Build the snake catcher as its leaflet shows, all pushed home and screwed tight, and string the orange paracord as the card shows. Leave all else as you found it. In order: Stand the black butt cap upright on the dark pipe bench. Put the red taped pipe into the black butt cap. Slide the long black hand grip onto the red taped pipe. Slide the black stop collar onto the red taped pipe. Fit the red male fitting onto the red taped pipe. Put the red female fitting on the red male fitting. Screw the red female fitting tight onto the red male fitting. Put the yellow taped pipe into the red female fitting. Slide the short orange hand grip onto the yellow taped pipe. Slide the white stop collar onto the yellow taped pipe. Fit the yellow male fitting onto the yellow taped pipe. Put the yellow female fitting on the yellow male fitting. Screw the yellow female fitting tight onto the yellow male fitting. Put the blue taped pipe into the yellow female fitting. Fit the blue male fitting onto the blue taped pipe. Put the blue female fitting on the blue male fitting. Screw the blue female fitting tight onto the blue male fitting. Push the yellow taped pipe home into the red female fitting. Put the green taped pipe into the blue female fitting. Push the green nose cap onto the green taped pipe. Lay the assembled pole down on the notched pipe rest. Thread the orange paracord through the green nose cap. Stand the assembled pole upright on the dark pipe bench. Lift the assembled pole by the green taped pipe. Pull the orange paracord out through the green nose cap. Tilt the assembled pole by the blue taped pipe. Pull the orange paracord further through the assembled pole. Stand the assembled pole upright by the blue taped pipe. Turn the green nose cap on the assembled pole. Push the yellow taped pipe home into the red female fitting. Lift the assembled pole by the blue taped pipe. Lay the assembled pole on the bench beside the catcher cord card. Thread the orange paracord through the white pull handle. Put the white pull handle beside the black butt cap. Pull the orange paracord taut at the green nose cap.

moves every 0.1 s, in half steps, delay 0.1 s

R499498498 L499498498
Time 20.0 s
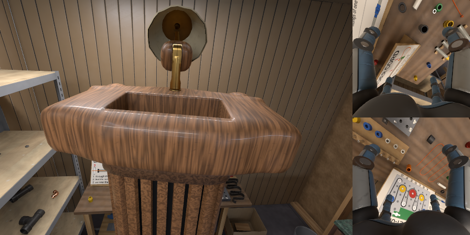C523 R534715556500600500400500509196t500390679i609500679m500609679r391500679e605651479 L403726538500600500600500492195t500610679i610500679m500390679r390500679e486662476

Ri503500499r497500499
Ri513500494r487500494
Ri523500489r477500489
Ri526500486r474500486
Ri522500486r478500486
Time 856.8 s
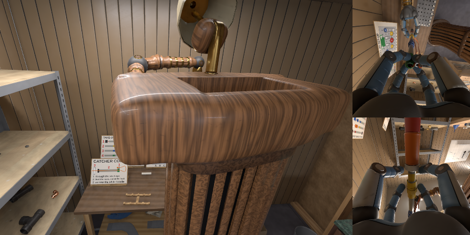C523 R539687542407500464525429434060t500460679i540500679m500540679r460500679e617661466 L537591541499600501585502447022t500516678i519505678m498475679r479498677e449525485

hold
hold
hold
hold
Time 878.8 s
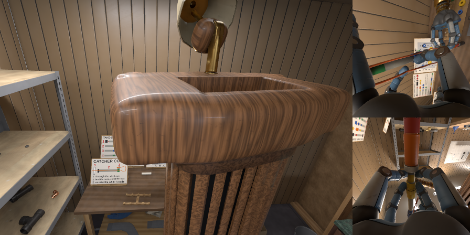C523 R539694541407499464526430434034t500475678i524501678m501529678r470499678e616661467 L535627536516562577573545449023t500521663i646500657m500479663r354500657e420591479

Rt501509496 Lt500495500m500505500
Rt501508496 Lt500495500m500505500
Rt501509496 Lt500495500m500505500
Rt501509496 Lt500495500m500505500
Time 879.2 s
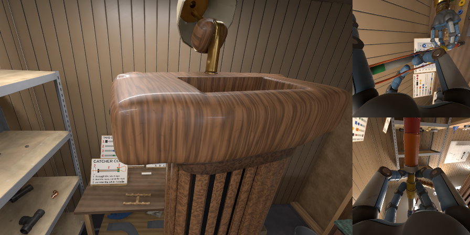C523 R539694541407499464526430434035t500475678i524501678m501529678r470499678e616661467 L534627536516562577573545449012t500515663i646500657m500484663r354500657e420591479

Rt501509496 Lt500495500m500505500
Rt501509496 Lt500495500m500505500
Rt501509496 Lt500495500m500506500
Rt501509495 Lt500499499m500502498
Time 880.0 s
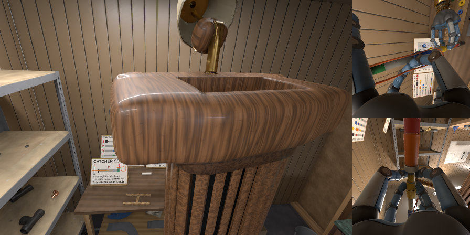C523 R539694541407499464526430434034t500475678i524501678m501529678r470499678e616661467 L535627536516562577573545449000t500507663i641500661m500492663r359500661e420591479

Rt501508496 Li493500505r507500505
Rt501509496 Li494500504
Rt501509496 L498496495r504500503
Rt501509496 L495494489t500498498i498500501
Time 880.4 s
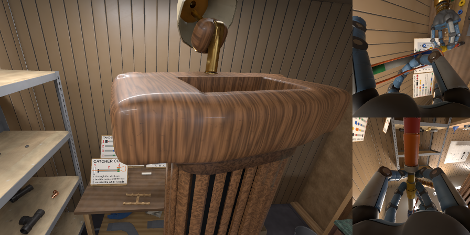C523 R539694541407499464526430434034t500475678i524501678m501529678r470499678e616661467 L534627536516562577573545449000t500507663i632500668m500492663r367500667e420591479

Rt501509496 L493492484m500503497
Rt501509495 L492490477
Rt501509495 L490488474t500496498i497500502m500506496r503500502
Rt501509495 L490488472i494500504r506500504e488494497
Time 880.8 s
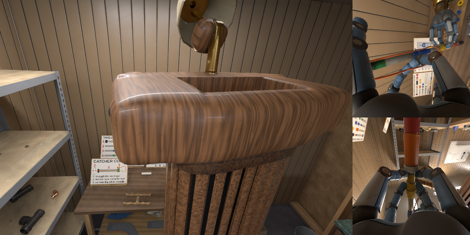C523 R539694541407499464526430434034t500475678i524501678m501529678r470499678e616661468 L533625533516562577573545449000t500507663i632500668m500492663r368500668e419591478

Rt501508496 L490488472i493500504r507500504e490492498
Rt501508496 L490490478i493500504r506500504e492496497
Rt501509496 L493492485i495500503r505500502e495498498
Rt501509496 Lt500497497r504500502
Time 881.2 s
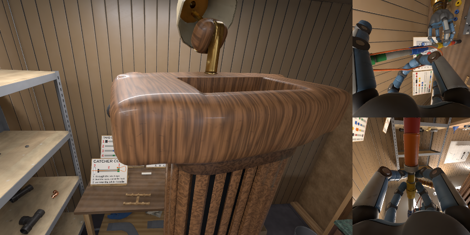C523 R539694541407499464526430434034t500475678i524501678m501529678r470499678e616661468 L531623528516562577573545449000t500507663i624500673m500492663r376500673e417590478

Rt501509496 Li498500501
Rt501509496
Rt501509495 Li499500501
Rt501509495
Rt501509495 Lr501500500
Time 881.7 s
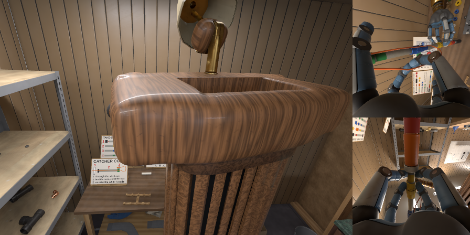C523 R539694541407499464526430434034t500475678i524501678m501529678r470499678e616661467 L531623528516562577573545449000t500507663i622500674m500492663r378500674e417590478

Rt501509496
Rt501509496
Rt501509496
Rt501509495 L498494495500502500500
Rt501509495m495493497 L499486492500506500500
Rt501509495 L499480487500510500500
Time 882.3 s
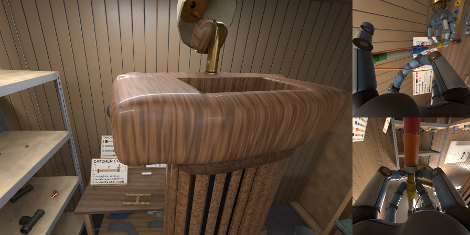C523 R539694541407499464526430434034t500475678i524501678m501529678r470499678e616661467 L531622528517562577572545447000t500507663i621500675m500492663r379500674e416589477

Rt501508496 L498474486498514501500
Rt501508496 L497466484498518501500e466472487
Rt501509496 L497460484497520499500e460468483
Rt501509496 L499456483497522499500e466468482
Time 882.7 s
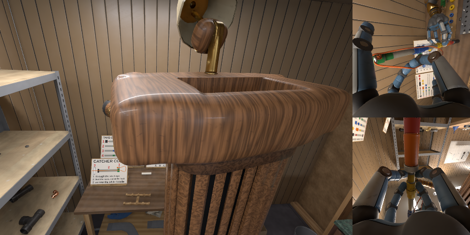C523 R539694541407499464526430434034t500475678i524501678m501529678r470499678e616661467 L532615525527563573564545438000t500507663i621500675m500492663r379500674e410584475

Rt501509496 L498450486496522502500e467466484
Rt501509496 L498446490496520502500e472462486
Rt501509496 L499444494498518501500e477462488
Rt501509495 L501442497499514503500e487460495
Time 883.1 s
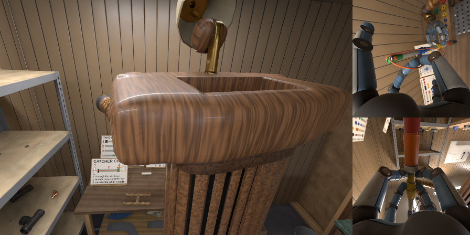C523 R539694541407499464526430434034t500475678i524501678m501529678r470499678e616661468 L532605523535565568555544429000t500507663i621500675m500492663r379500674e405578473

Rt501509495 L500442500499512503500e489460496
Rt501509495 L500442500498510501500e487462495
Rt501508496e499496512 L498442501500510500500e491464495
Rt501508496 L499442503501508502500
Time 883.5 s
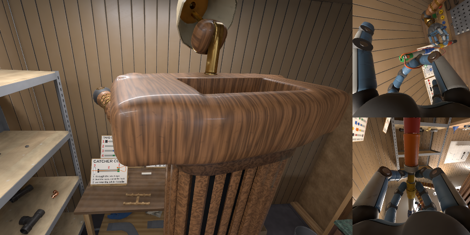C523 R539694541407499464526430434034t500476678i524501678m501529678r470500678e616662467 L533593524540566564547545424000t500507663i621500675m500492663r379500674e403568472

Rt501508496 L501442506501508502500
Rt501509496 L503446512499508503500
Rt501508496 L504446518501506502500e505466502
Rt501508496 L505450522500504500500
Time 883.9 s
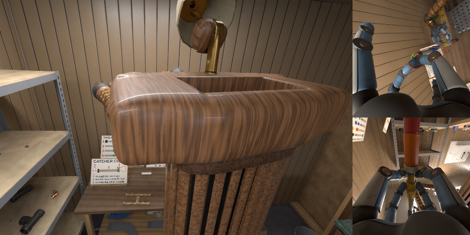C523 R539694541407499464526430434035t500475678i524501678m501529678r470499678e616661468 L533580526542567561542546421000t500507663i621500675m500492663r379500674e403560473

Rt501509496 L505452526500504500500
Rt501509496m494493497 L506458532
Rt501509496 L507462534
Rt501509496 L507466530
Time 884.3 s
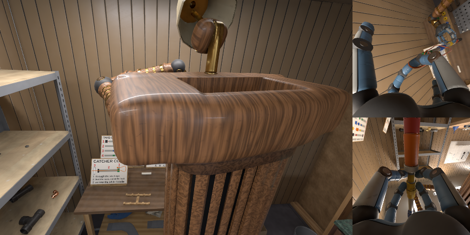C523 R539694541407499464526430434035t500475678i524501678m501529678r470499678e616661467 L535571534544567560540545420000t500507663i621500675m500492663r379500674e406554474

Rt501509496 L505470526e514482507
Rt501508495 L504478518
Rt501508495 L500484511
Rt501508495 L499490503
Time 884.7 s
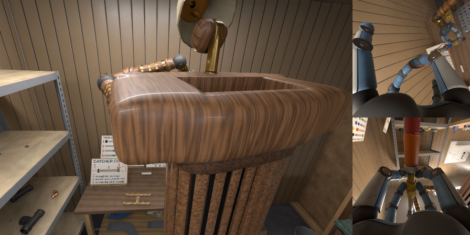C523 R539694541407499464526430434035t500475677i524501678m501529678r470499678e616661467 L537565540544567560540545420000t500507663i621500675m500492663r379500674e410550476

Rt501509496
Rt501509496
Rt501509496
Rt501508496
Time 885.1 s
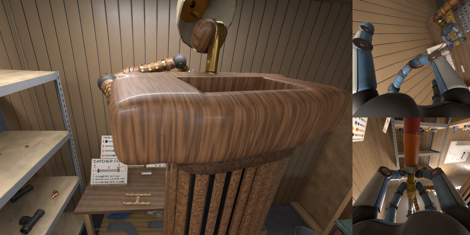C523 R539694541407499464526430434035t500475678i524501678m501529678r470499678e616661467 L537565541544567560540546420000t500507663i621500675m500492663r379500674e410550476

Rt501508496
Rt501508496
Rt501509496
Rt501509496
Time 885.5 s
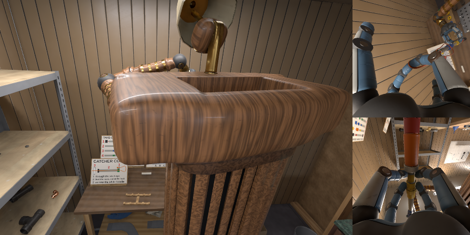C523 R539694541407499464526430434035t500475678i524501678m501529678r470499678e616661467 L537565541544567560540546420000t500507663i621500675m500492663r379500674e410550476

Rt501508496
Rt501508496
Rt501508496
Rt501509496
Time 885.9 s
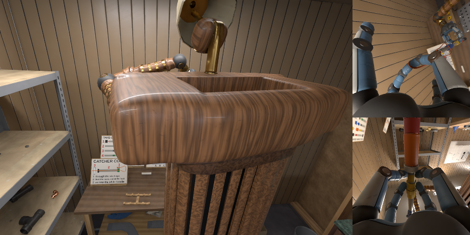C523 R539694541407499464526430434035t500475678i524501678m501529678r470499678e616661467 L537565541544567560540546420000t500507663i621500675m500492663r379500674e410550476

Rt501509496
Rt501508496
Rt501508496
Rt501508496
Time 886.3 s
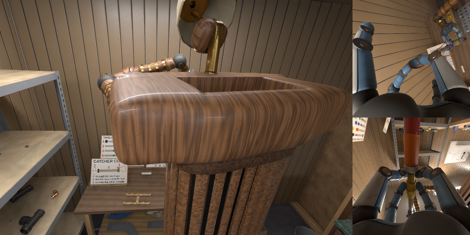C523 R539694541407499464526430434035t500475678i524501678m501529678r470499678e616661467 L537565541544567560540546420000t500507663i621500675m500492663r379500674e410550476

Rt501509496
Rt501509496
Rt501509496
Rt501508496
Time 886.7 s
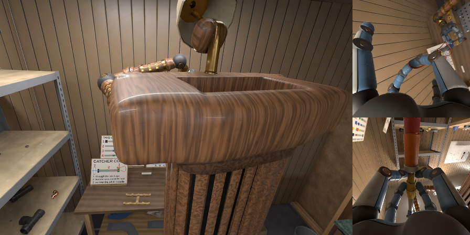C523 R539694541407499464526430434035t500475678i524501678m501529678r470499678e616661467 L537565541544567560540546420000t500507663i621500675m500492663r379500674e410550476

Rt501508495
Rt501509495
Rt501509496
Rt501508496
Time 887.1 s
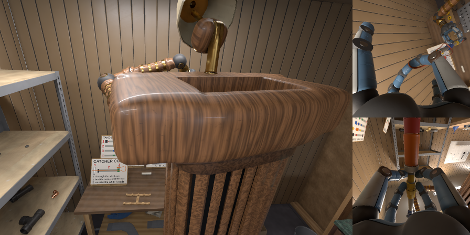C523 R539694541407499464526430434035t500475678i524501678m501529678r470499678e616661467 L537565541544567560540546420000t500507663i621500675m500492663r379500674e410550476

Rt501508496
Rt501509496
Rt501509496
Rt501508496
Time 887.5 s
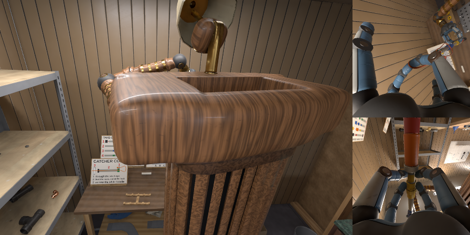C523 R539694541407499464526430434035t500475678i524501678m501529678r470499678e616661467 L537565541544567560540546420000t500507663i621500675m500492663r379500674e410550476

Rt501508496
Rt501509496
Rt501509496
Rt501509496
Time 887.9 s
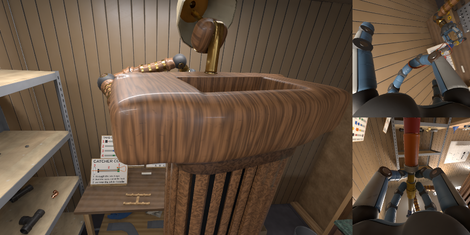C523 R539694541407499464526430434035t500475678i524501678m501529678r470499678e616661467 L537565541544567560540546420000t500507663i621500675m500492663r379500674e410550476

Rt501509495
Rt501508495
Rt501508495
Rt501508496
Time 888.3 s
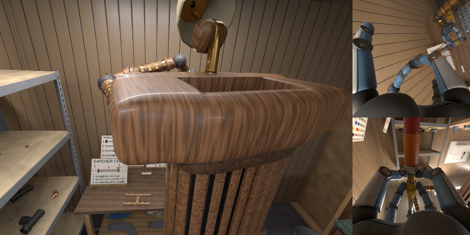C523 R539694541407499464526430434035t500475678i524501678m501529678r470499678e616661467 L537565541544567560540546420000t500507663i621500675m500492663r379500674e410550476

Rt501509496
Rt501509496
Rt501509496
Rt501505498i493496497m497496499r504503499
Rt500501500i499500500m500499500r501500500
Rt500499500i501500500m500501500r499500500
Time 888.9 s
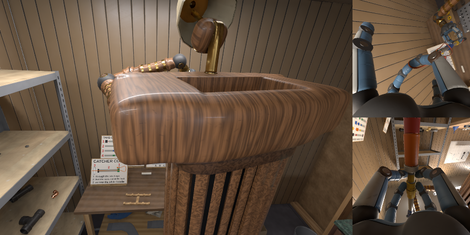C523 R539694541407499464526430434035t500475678i524501678m501530678r470499678e616661467 L537565541544567560540546420000t500507663i621500675m500492663r379500674e410550476

Rt500498500i502499500m500502500r498500500
R500496496t500498499i502499499m499502499r497501499
R501496497500502500500t500497500i502499500m499503500r497501500
R501498497t500489500i512499500m498510500r490501500
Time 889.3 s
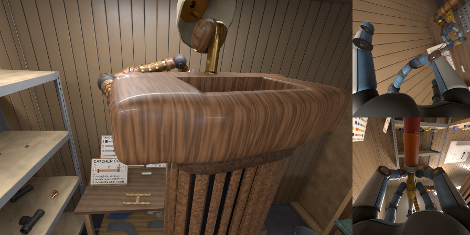C523 R539694541407499464526430434039t500473678i527501678m502531678r468499678e616661467 L537565541544567560540546420000t500507663i621500675m500492663r379500674e410550476

Rt500482501i518499501m498518501r483501501
R500498496499500498500t500482501i520499501m499519501r480501501
Rm500511501r489500501
Rm500503500r497500500
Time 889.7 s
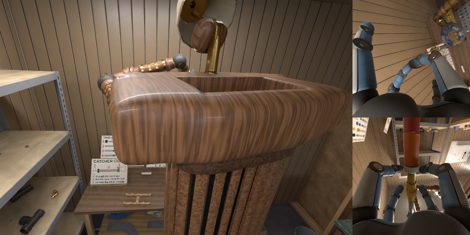C523 R540694541406500465525429434075t500454679i544500679m500549679r451500679e616661467 L537565541544567560540546420000t500507663i621500675m500492663r379500674e410550476

R500496496m500499500r502500500
hold
hold
R498498496
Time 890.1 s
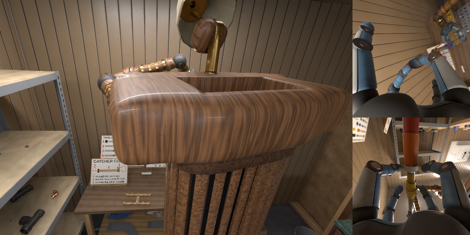C523 R540694541406500465525429434078t500452679i549500679m500549679r451500679e616661467 L537565541544567560540546420000t500507663i621500675m500492663r379500674e410550476

hold
hold
hold
hold
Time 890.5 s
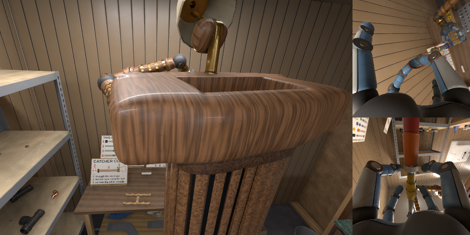C523 R540694541406500465525429434078t500452679i549500679m500549679r451500679e616661467 L537565541544567560540546420000t500507663i621500675m500492663r379500674e410550476

hold
hold
hold
hold
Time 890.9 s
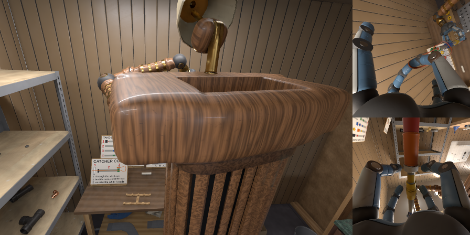C523 R540694541406500465525429434078t500452679i549500679m500549679r451500679e616661467 L537565541544567560540546420000t500507663i621500675m500492663r379500674e410550476

hold
hold
hold
hold
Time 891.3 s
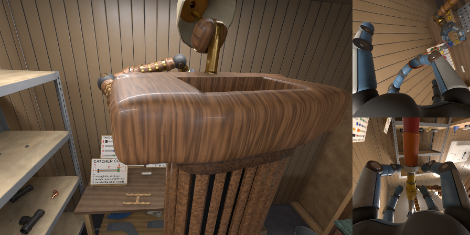C523 R540694541406500465525429434078t500452679i549500679m500549679r451500679e616661467 L537565541544567560540546420000t500507663i621500675m500492663r379500674e410550476

hold
hold
hold
hold
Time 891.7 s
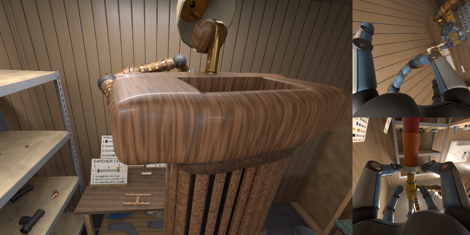C523 R540694541406500465525429434078t500452679i549500679m500549679r451500679e616661467 L537565541544567560540546420000t500507663i621500675m500492663r379500674e410550476

hold
hold
hold
hold
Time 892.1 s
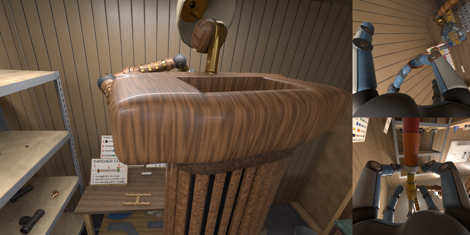C523 R540694541406500465525429434078t500452679i549500679m500549679r451500679e616661467 L537565541544567560540546420000t500507663i621500675m500492663r379500674e410550476

hold
hold
hold
hold
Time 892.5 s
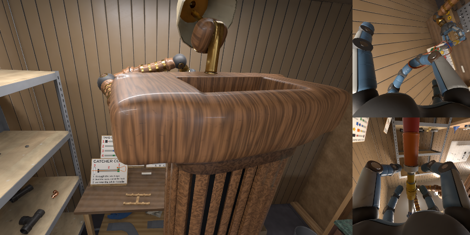C523 R540694541406500465525429434078t500452679i549500679m500549679r451500679e616661467 L537565541544567560540546420000t500507663i621500675m500492663r379500674e410550476

hold
hold
hold
hold
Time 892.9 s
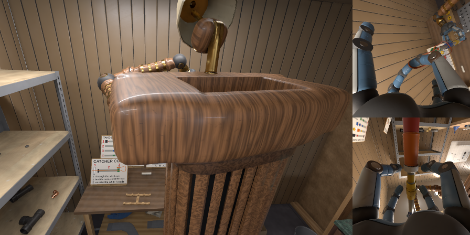C523 R540694541406500465525429434078t500452679i549500679m500549679r451500679e616661467 L537565541544567560540546420000t500507663i621500675m500492663r379500674e410550476

hold
hold
hold
hold
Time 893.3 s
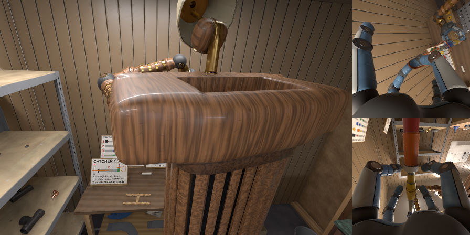C523 R540694541406500465525429434078t500452679i549500679m500549679r451500679e616661467 L537565541544567560540546420000t500507663i621500675m500492663r379500674e410550476

hold
hold
hold
hold
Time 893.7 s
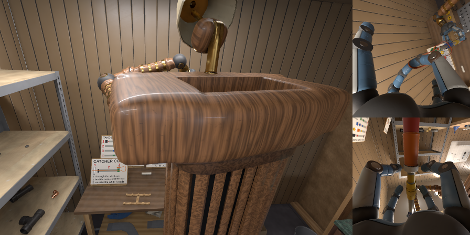C523 R540694541406500465525429434078t500452679i549500679m500549679r451500679e616661467 L537565541544567560540546420000t500507663i621500675m500492663r379500674e410550476

hold
hold
hold
hold
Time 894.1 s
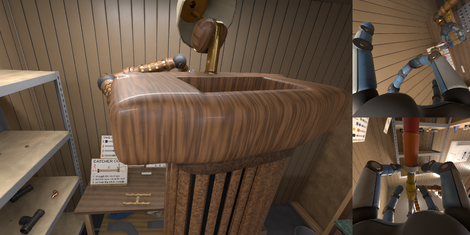C523 R540694541406500465525429434078t500452679i549500679m500549679r451500679e616661467 L537565541544567560540546420000t500507663i621500675m500492663r379500674e410550476

R498496496502502499500
R498490496502506499500
R499482494500508500500
R501470493500514500500
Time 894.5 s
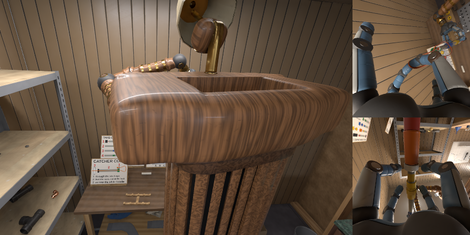C523 R540693541405500468523429433078t500452679i549500679m500549679r451500679e616662465 L537565541544567560540546420000t500507663i621500675m500492663r379500674e410550476

R501460493500520500500
R500454491500522500500
R499452492500524500500e470528437
R499450492499524503500e460526439
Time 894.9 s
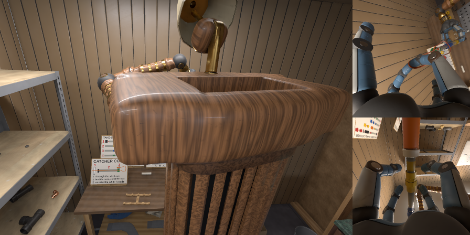C523 R540684541402501482512429430078t500452679i549500679m500549679r451500679e612668451 L537565540544567560540546420000t500507663i621500675m500492663r379500674e410550476

R499450492499524503500e446524443
R499450492501524502500e432520450
R499450494501524502500e418516458
R499452494501522502500e415512468
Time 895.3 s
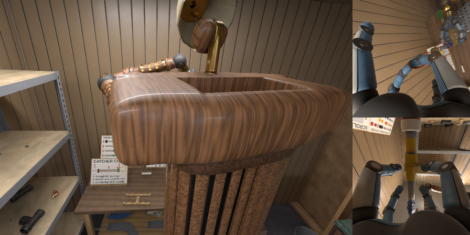C523 R540672541400500505496429429078t500452679i549500679m500549679r451500679e592675435 L537565541544567560540546420000t500507663i621500675m500492663r379500674e410550476

R499458492500520500500
R497468493500514500500
R500478496501510502500
R500488496
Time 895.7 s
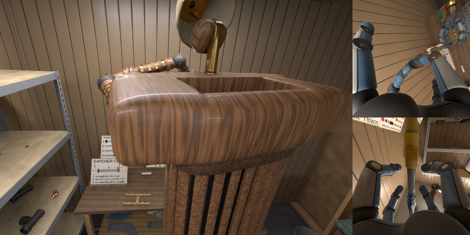C523 R540665541401501516488429430078t500452679i549500679m500549679r451500679e580676430 L536565540544567560540546420000t500507663i621500675m500492663r379500674e410550476

hold
hold
hold
hold
